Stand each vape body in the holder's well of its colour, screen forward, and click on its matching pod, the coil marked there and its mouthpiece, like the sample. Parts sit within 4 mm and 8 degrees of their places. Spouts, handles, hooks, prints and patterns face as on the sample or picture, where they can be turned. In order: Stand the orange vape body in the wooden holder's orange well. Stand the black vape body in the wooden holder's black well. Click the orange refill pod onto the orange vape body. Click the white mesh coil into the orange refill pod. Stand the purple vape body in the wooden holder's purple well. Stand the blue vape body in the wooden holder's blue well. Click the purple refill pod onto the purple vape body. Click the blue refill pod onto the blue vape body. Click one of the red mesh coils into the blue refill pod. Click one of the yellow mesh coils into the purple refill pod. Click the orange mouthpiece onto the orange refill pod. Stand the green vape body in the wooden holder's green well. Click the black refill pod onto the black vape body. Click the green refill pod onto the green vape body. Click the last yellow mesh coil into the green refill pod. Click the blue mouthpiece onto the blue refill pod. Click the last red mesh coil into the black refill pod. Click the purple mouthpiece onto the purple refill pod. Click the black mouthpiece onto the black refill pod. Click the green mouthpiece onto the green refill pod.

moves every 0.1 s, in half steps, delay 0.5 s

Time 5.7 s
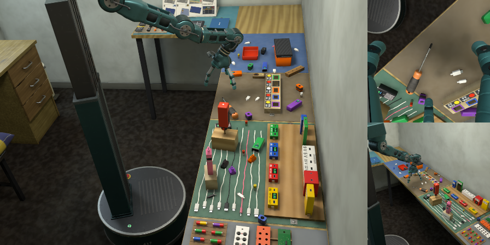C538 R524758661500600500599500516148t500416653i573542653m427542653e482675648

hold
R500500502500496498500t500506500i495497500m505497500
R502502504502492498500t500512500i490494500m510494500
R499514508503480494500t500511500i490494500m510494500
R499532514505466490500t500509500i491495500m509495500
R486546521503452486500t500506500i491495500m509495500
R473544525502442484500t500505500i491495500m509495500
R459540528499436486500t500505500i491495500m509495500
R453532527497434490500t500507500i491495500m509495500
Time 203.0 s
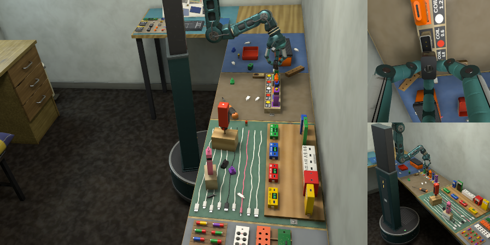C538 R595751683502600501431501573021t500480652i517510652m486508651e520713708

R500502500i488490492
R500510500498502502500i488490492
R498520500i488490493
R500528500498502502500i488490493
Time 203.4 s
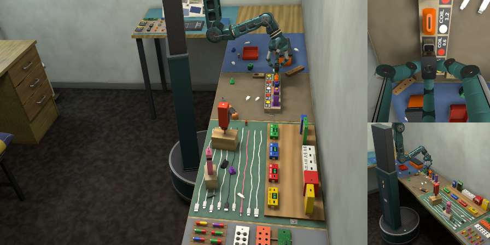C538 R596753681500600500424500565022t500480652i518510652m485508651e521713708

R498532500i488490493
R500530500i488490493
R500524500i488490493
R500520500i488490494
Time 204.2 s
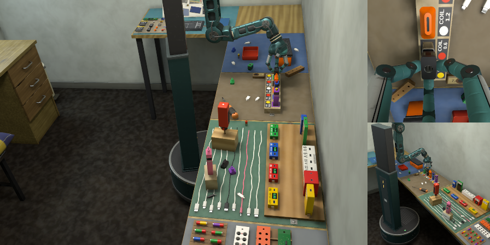C538 R595760681498600498425500567022t500480652i518510651m485508652e520713708

Rt501514493i484486490m512493494
Rt500511495i487489493m510494495
R500504500t500504499i496496498m503498499
R500500500t500499500i501500500m499500500
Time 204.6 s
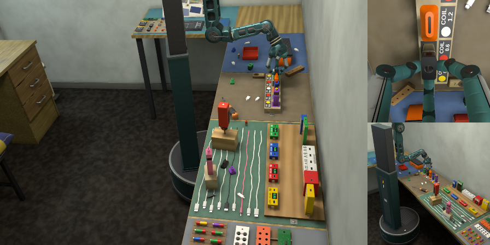C538 R596763680499600498425500567022t500480652i518510652m485508651e520713708

Rt500499500i501501500m499501500
Rt500498500i501501500m498501500
Rt500498500i501501500m498501500
Rt500496500i503502500m496502500
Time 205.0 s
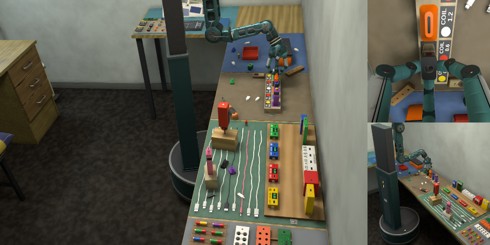C538 R596763680499600498425500567022t500480651i518510651m486508651e519713708

Ri503502500
Rm496502500
R500498500t500498500i502501500m495503500
R500490500t500492501i506504501m491505501
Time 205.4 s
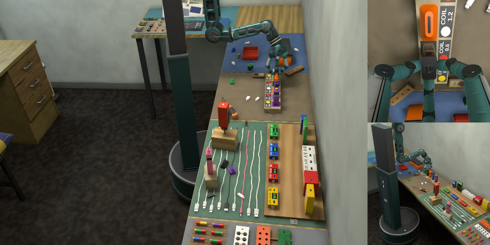C538 R596763681498600498425500567026t500478652i520511652m484509651e520713708

R500478502t500487501i511506501m487508501
R498464508500502498500t500487501i511507501m488507501
R496456518500504498500t500492500
R489460540498508498500
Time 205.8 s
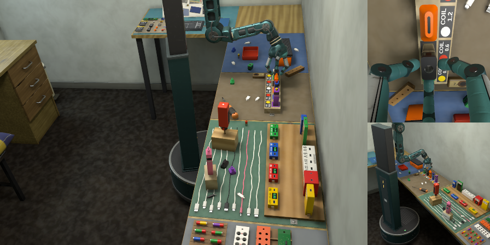C538 R596763680498600498425500567034t500474652i523513652m480512651e520713708

R479472564498512498500m498501500
R467494581500516500500
R459510589502518500500
R454524593502520500500
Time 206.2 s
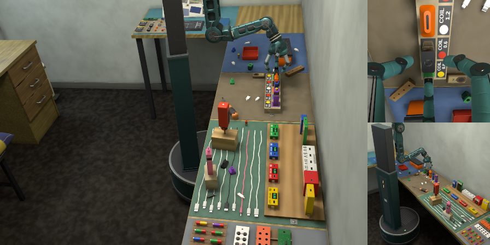C538 R595757682499600498426501567061t500461653i533519653m467519652e520713708

R456528591502520500500
R457532589502520500500
R455536589504520500500
R455536589504518500500
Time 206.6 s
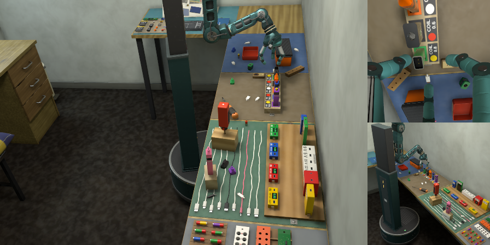C538 R589754698500600497434502575066t500459653i535520653m464521653e513713708

R457536587504518502500
R463534577504516502500
R469532563502514502500
R479526542502508502500
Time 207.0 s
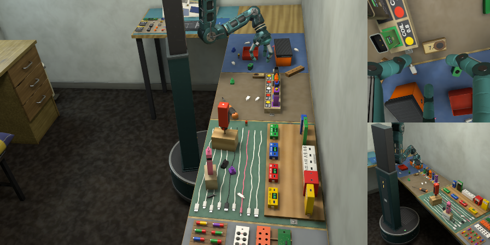C538 R581759714501600498444502583066t500459653i535520653m464521653e511712705

R490518524502504502500
R496510508
hold
R500500500
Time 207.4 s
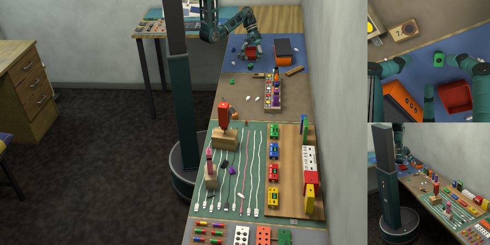C538 R572766731501600499454502589066t500459653i535520653m464521653e513712704

hold
hold
hold
R502516500502502500500t500506500i494497500m505497500
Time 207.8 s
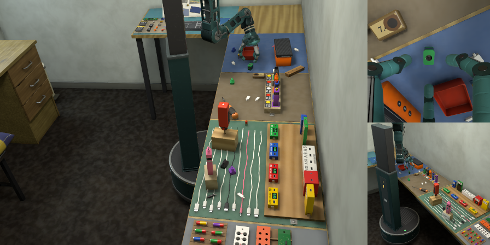C538 R570770736500600499457501590066t500459653i535520653m464521653e515713706

R502530502502504500500t500511500i490494500m510494500
R500538500t500512500i489494500m511494500
R500538500500502500500t500512500i488493500m511494500
R500534500t500512500i488493500m511494500
R500528500t500512500i490494500m511494500
R500518500t500504498i494496497m506497498
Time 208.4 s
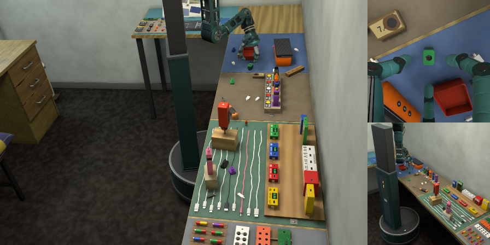C538 R570771736500600500457500590063t500460653i534520653m465520653e515713706

R500510500t500508496i488493493m510494494
Rt500513494i481489489m514492491
Rt500514494i481489490m514492492
Rm512493493
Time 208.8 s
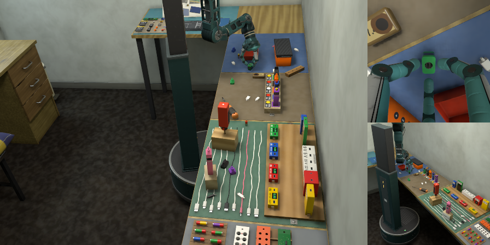C538 R570778736500600500459500591032t500476653i520512653m478513653e516713706

Ri481489490
hold
R498494500
R500484498
